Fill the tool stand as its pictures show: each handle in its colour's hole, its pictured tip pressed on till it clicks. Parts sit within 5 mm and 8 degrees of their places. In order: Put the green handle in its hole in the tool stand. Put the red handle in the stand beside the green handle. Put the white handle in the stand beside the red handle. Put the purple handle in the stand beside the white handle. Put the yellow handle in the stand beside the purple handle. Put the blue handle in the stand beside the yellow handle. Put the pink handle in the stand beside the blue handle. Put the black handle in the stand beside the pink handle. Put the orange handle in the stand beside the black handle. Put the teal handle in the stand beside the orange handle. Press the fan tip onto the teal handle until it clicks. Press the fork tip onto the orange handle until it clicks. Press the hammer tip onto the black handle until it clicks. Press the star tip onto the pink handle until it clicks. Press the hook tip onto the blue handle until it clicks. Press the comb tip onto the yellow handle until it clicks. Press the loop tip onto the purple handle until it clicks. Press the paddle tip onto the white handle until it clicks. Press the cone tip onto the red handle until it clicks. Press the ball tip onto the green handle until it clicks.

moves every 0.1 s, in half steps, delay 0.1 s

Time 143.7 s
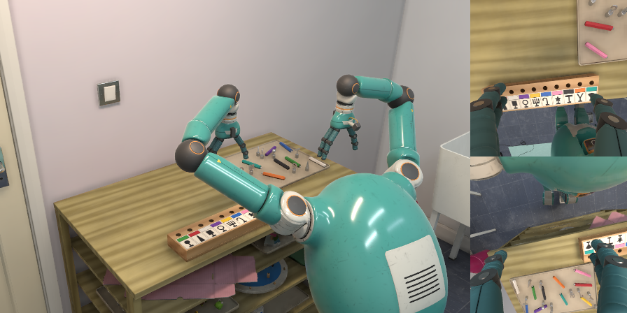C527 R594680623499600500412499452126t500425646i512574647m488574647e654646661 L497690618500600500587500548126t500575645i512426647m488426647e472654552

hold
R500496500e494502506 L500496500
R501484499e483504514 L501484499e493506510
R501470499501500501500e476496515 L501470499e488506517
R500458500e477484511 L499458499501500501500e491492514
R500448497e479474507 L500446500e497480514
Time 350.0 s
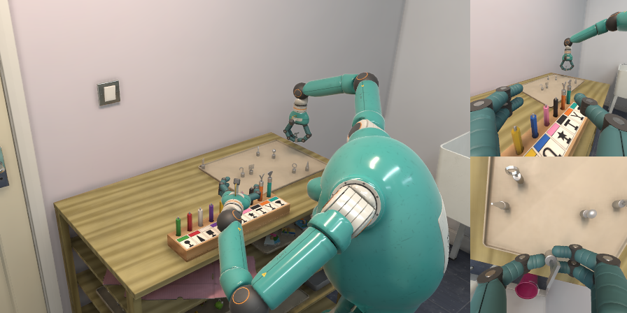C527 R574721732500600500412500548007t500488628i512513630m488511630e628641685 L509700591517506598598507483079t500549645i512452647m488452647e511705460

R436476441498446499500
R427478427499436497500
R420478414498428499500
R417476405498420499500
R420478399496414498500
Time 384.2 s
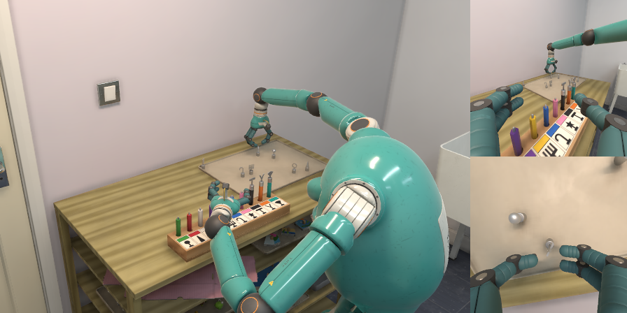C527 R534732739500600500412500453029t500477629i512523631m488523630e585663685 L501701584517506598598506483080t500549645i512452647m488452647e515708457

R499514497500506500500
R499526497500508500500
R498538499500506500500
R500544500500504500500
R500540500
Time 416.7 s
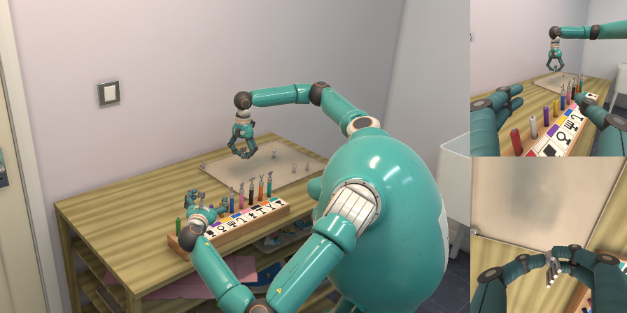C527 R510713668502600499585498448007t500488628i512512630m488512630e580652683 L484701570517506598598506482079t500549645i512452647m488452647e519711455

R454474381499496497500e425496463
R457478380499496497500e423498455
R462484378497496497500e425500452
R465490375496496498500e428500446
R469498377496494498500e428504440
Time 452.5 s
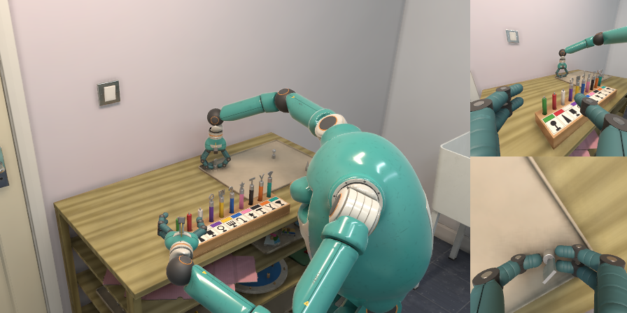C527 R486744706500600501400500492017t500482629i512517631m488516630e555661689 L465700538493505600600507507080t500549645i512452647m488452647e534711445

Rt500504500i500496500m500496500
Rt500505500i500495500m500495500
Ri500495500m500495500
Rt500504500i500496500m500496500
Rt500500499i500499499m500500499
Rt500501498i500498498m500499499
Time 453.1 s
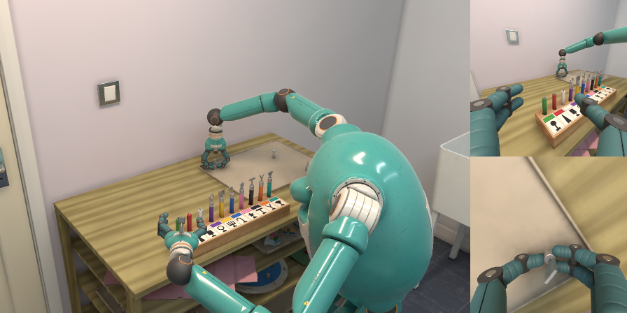C527 R486744706500600500400500492008t500487630i512513631m488511630e555661689 L465700538493506600600507507080t500549645i512452647m488452647e534711445

Rt500502497i500496497
Ri500497498m500499499
Rt500504499i500496498m500497499
Ri500495498
hold
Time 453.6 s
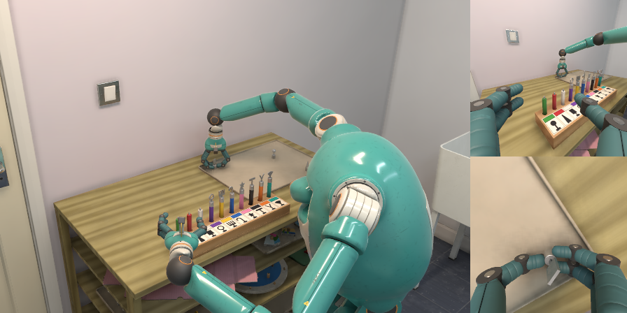C527 R486744706500600501400500492007t500488628i512513630m488510629e555661689 L465700538493505600600507507080t500549645i512452647m488452647e534711445

Ri500494498
Rm500498499
Rt500504498
hold
R500498500
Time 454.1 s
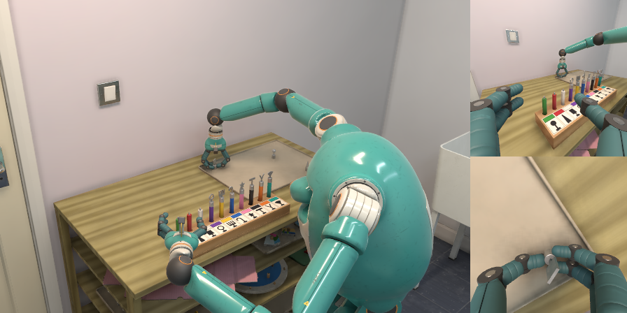C527 R486744706500600500400500492006t500488629i512512631m488509629e555661689 L465700538493505600600507507080t500549645i512452647m488452647e534711445

R500486500
R500470500
R500456500
R500448500
R500452500
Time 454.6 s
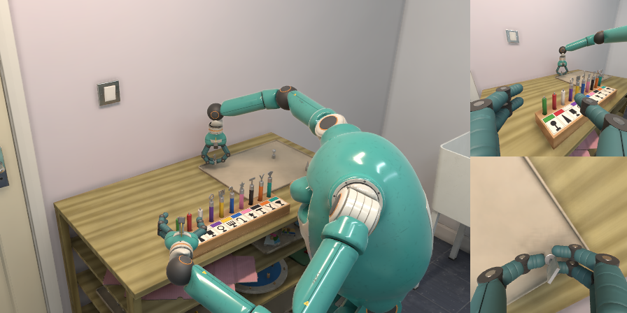C527 R486735706500600500400500492006t500488629i512512631m488509629e557657690 L465700538493505600600507507080t500549645i512452647m488452647e534711445

R500464500
R498480499
R500494500
hold
hold
Rt500503499i500493496m500498499
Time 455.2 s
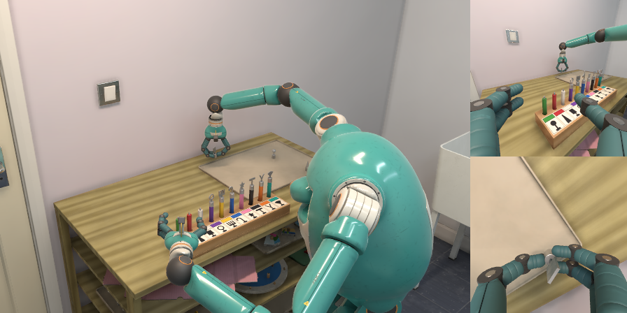C527 R486730706500600500400500492006t500488629i512512631m488509629e558655690 L465700538493505600600507507080t500549645i512452647m488452647e534711445

B500500499
B501501489
B502503472
B503505455
B504507445
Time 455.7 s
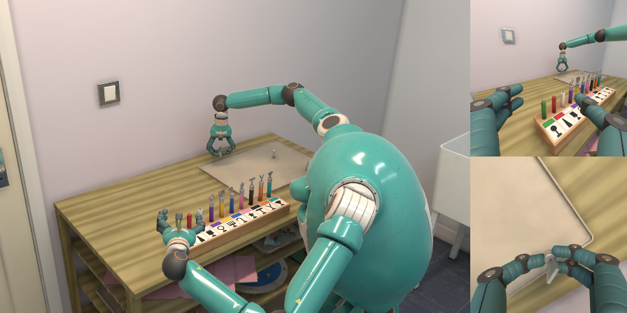C527 R497730712500600500400500500006t500487629i512512631m488509629e567655691 L463700547500505600600507499080t500549645i512452647m488452647e525711449

B505507442
B504506446
B503504459
B502502477
hold
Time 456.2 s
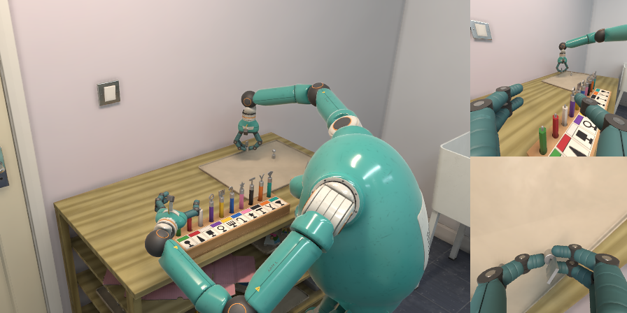C527 R523730724500600500401500517006t500487629i512512631m488509629e589655691 L462700567517505598598507482080t500549645i512452647m488452647e505711459

hold
hold
hold
hold
R500484500
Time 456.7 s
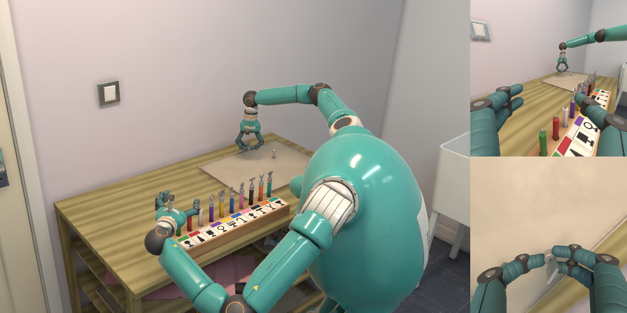C527 R523730724500600500401500517006t500487629i512512631m488509629e588655691 L462700566517505598598507482080t500549645i512452647m488452647e505711459

R500468500
R499452497
R499446493500496500500
R495454482500490500500
R489468469500484500500
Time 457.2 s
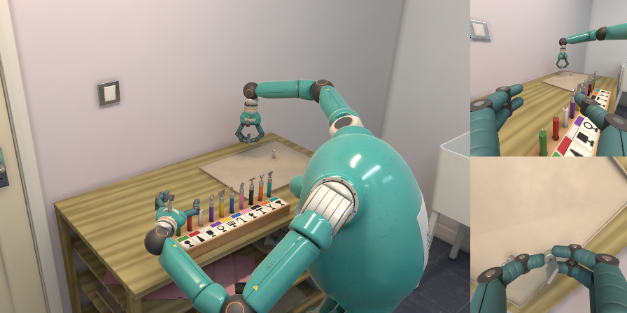C527 R522719722500600500401500513006t500487629i512512631m488509629e590651691 L462700566517505598598507482080t500549645i512452647m488452647e505711459

R485476454499478497500
R481478439499470497500
R473480421498462499500
R471480407498454499500
R466478393498446499500e476488496
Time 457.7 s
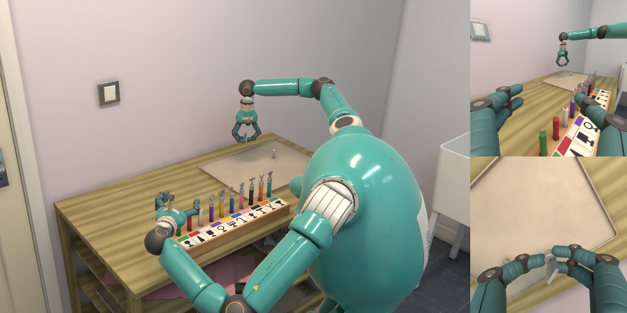C527 R516713703501600500402501482006t500487629i512512631m488509629e589649691 L462700566517505598598507482080t500549645i512452647m488452647e505711459

R462478383496440498500
R460478376497436497500
R459480373496434498500
R459480375496434498500
R459480375496434498500
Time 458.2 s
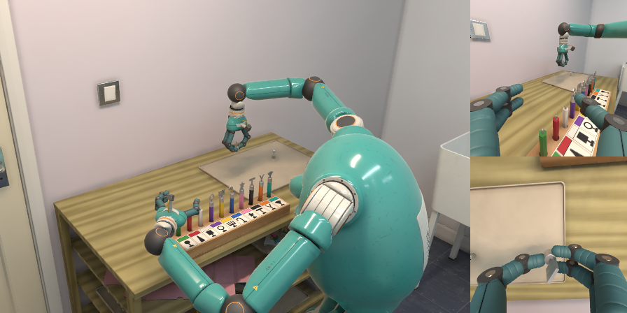C527 R506707673503600499425502434006t500487629i512512631m488509629e580648689 L462700566517505598598507482080t500549645i512452647m488452647e505711459

R459480373496434498500e422498473
R459482375496434500500
R459486375496432500500
R459492375495432498500
R459494375494434499500
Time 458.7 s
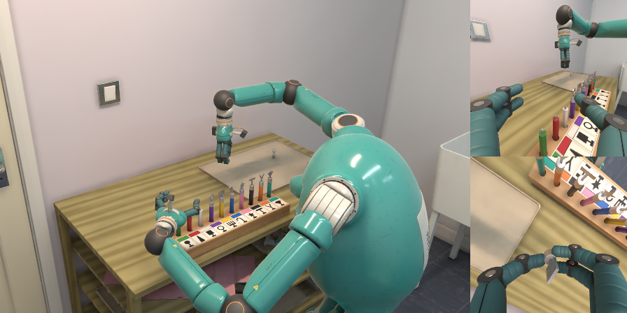C527 R494702635505600498486499401006t500487629i512512631m488509629e553650678 L462700566517506598598507482080t500549645i512452647m488452647e505711459

R459496375493434501500e415502435
R459498375495434502500
R460500378496434500500
R461500385494434499500
R463500394493436501500
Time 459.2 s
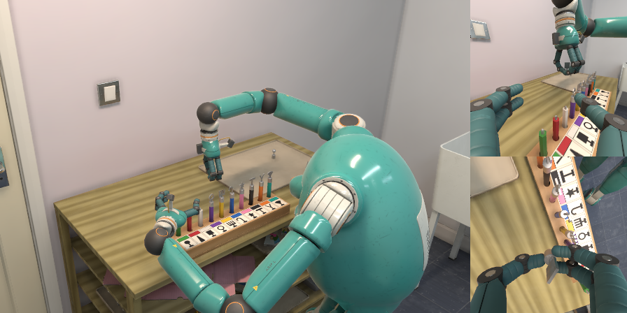C527 R482702602508600497547494412006t500487629i512512631m488509629e531652656 L462700566517505598598507482080t500549645i512452647m488452647e505711459

R470500408495440502500
R475502422495444502500e466498433
R479512438495452502500
R484524456495460502500 L502500496
R490536472496468500500 L510502478
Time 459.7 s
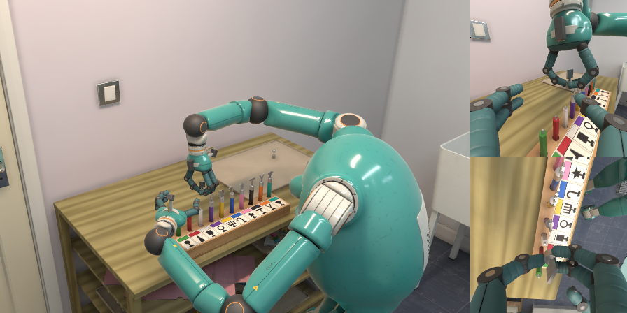C527 R476705582508600496583491445006t500487629i512512631m488509629e522654639 L462700566517505598598507482080t500549645i512452647m488452647e505712459

R494542484497476501500 L520500459500498500500
R499538493497484501500 L524500449e542512468
R501528498499490502500 L523500451e541516476
R502516501 L515500470500500500500e526510485
R500508500 Le509504493
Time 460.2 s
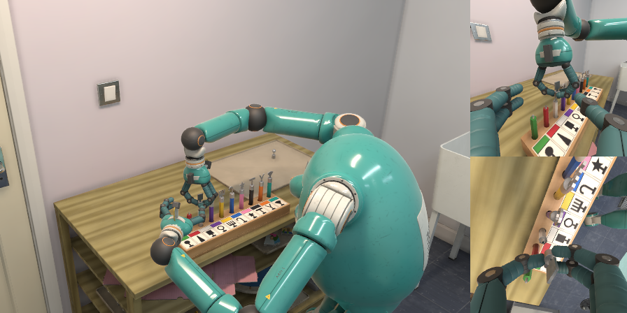C527 R476713580509600496590491458006t500487629i512512631m488509629e521659637 L467700555516506599598507484080t500549645i512452647m488452647e514714452

hold
hold
R499500508504494502500t500503500i500492495 L498502519
R499502517508488501500 L496504540
R498506521508488501500 L494504565
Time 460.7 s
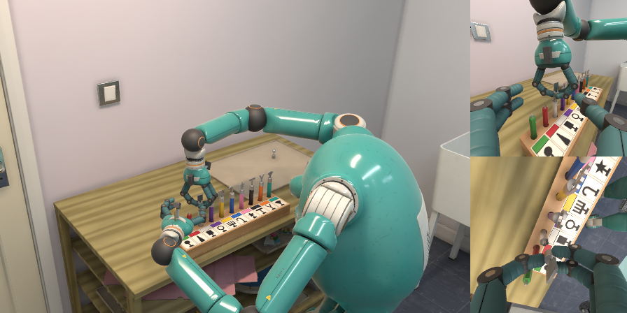C527 R475713581508600499592493461006t500487630i512512631m488509629e521658637 L467701559516506599598507483080t500549645i512452647m488452647e512714454

R497508516506490501500t500503499i500493496 L490504583
R499510508i500494497m500499500 L490506592
R499510502i500494496 L490506587500500500500
R500510500 L494504569
R500508500 L496502549
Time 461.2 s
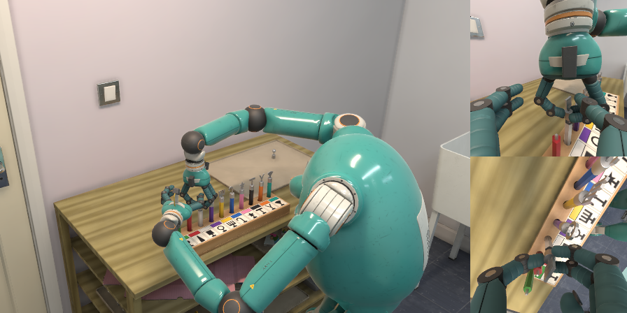C527 R475716584508600502594494465006t500487630i512512631m488509629e521659638 L465702580517505598598507483080t500549645i512452647m488452647e504716467

L498502525
hold
hold
hold
hold
hold
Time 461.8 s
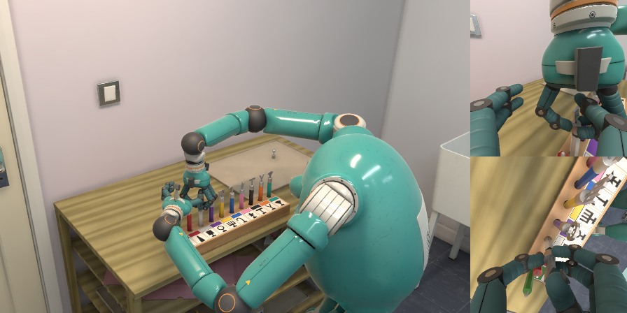C527 R475716584508600502594494465006t500487630i512512631m488508629e521659638 L464702584516506599598507483080t500549645i512452647m488452647e502716472

hold
hold
hold
hold
hold
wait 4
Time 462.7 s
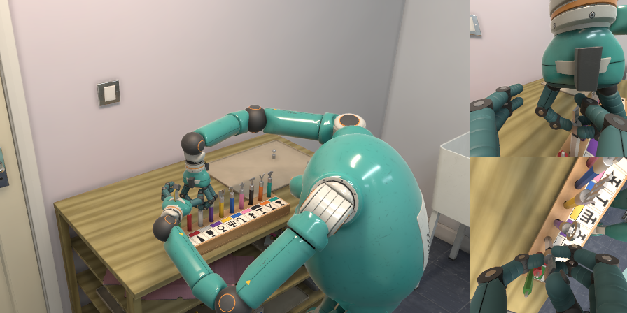C527 R475716584508600502594494465006t500487630i512512631m488508629e521659638 L464702584516506599598507483080t500549645i512452647m488452647e502716472

Rt500503498i500495497
hold
hold
hold
hold
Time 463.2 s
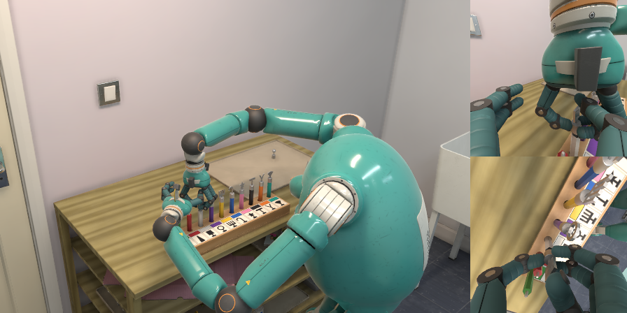C527 R475716584508600503594494465006t500487630i512512631m488508629e521659638 L464702584516506599598507483080t500549645i512452647m488452647e502716472

hold
hold
hold
hold
hold
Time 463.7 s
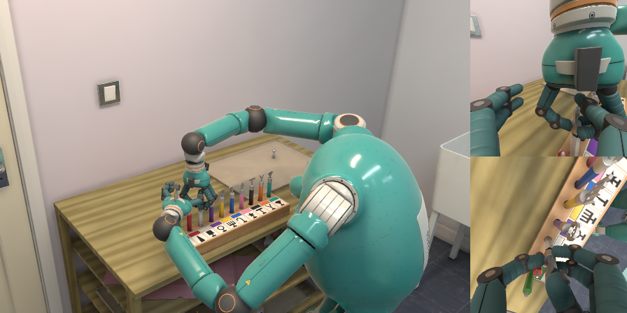C527 R475716584508600502594494465006t500487629i512512631m488508629e521659638 L464702584516506599598507483080t500549645i512452647m488452647e502716472

hold
hold
hold
hold
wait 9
R500500500502498505500 L497502516
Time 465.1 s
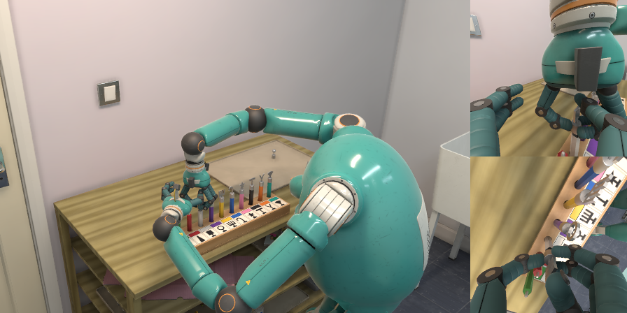C527 R475716584508600502594494465006t500487629i512512631m488508629e521659638 L464702584516506599598507483080t500549645i512452647m488452647e502716472

R502500501503498508500 L497502531
R502500501503500508500 L497502536
R500500500504502506500 L497506531
R501502498503500503500 L498510519
L499512506
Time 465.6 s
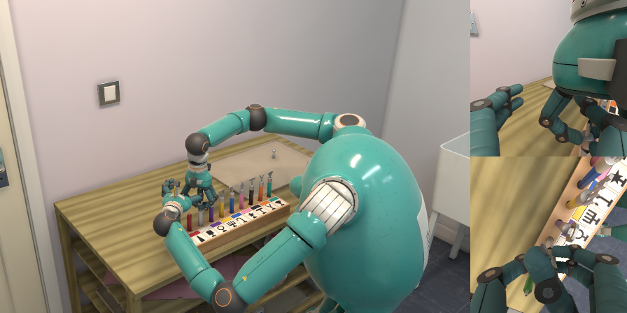C527 R475716584502600506594500465006t500487629i512512631m488508629e521659639 L463703592516506598598507483080t500549645i512452647m488452647e500717478

R500504500 L498518499
R501506503 L499524497
R501508503 L497530497
R498508504 L497536497
L499534497
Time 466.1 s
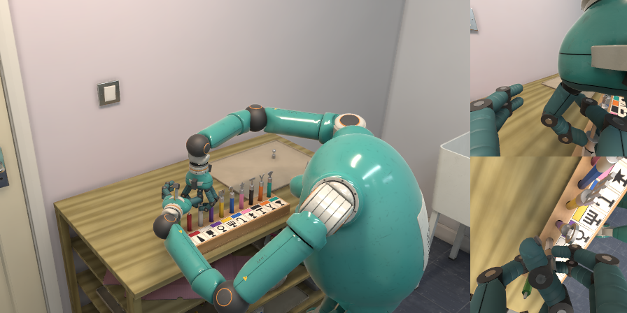C527 R475718584502600506594500466007t500487630i512512630m488509630e521660639 L463707592516505599598505483079t500549645i512452647m488452647e501718479

R498502504t500504498i500495498m500499499 L499530497
R498502504 L499520497
R497502501t500505497i500494497m500498498 L500508500
R497500501m500498499 L500494500
R498498499 L501484498
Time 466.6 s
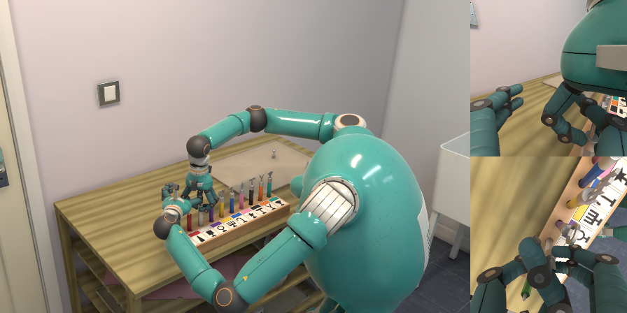C527 R475718584502600506594500466006t500487629i512512630m488508629e521660639 L463707592516507598599504484079t500549645i512452647m488452647e500717479

L503484499
Rt500504498i500495498m500499499
R500498500t500503499m500499500
hold
hold
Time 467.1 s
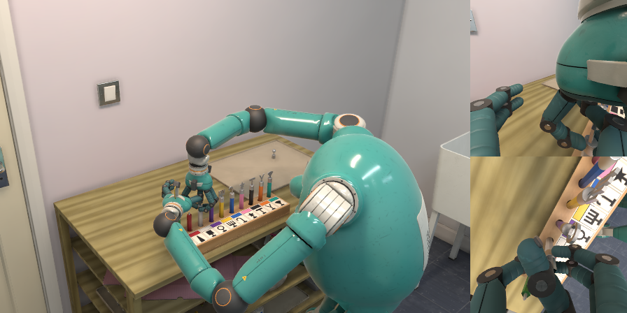C527 R475718584502600506594501466006t500487630i512512631m488509629e521660639 L463705592516506599598507483079t500549645i512452647m488452647e500717478

Rt500502499i500497499 L500498485
R500502500t500501500i500499500m500500499 L503496464
R501506498t500499500i500501500m500501500 L505492439
R503508499t500498500i500502500m500502500 L507488420e522490435
R505508498t500496499i500504499m500504500 L506486407e528486427
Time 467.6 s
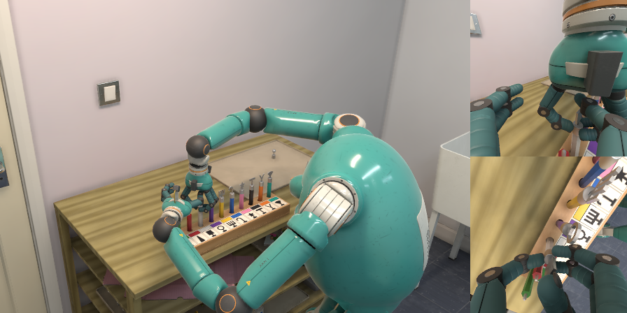C527 R475719583501600506594501466008t500486630i512513631m488509629e521660639 L464703580516506599598507484080t500549645i512452647m488452647e504716469

R505504498t500495500i500505500m500505500 L508488401
R503482499t500493500i500507500m500510501 L507490409
R499460502 L506494426
R502448505499506502500t500497500e503464503 L504496451
R509448508499516502500 L501500472
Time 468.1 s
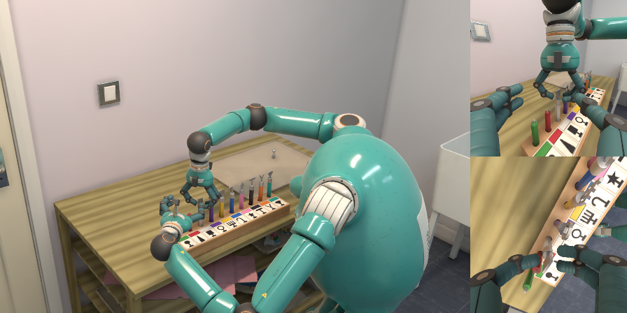C527 R476712584501600505593501464025t500478630i512520631m488519630e522656640 L466700558516506599598507484080t500549645i512452647m488452647e512714454

R521458522497542503500
R533476534493564501500 L501504498
R535488535493566501500
R532496527496554500500
R519500512498532499500
